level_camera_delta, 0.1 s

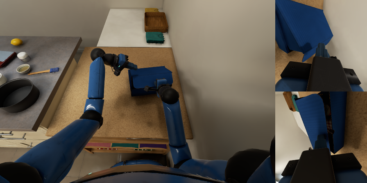R 119 581 479, -11 57 81, 8 82 -57, 0. L -16 513 547, 81 54 21, 57 -81 -10, 0. Base. Head -3 54. Camera 752, 0 81 58, 100 0 0

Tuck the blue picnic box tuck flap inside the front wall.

R500501501 L517501511491498509500 B500500500
